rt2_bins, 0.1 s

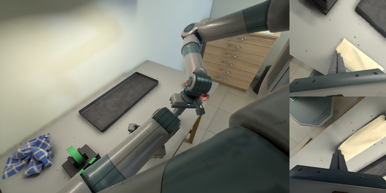R 380 -14 808, 31 0 -95, 69 69 22, 2. L 386 215 810, 30 0 -95, 66 -72 21, 2. Base. Camera 194 431 1378, 48 -56 -67, -79 -61 -5

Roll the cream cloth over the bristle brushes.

0 128 128 127 128 128 128 249 128 128 127 128 128 128 255 128 128 128
